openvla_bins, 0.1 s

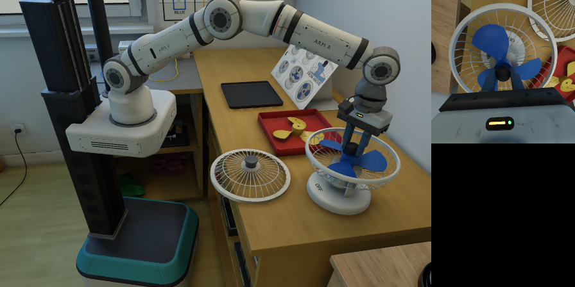R 360 11 796, -2 81 58, -61 -47 64, 30. Base. Camera 630, 2 -81 -58

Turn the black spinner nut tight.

128 128 128 127 163 153 60 128 128 128
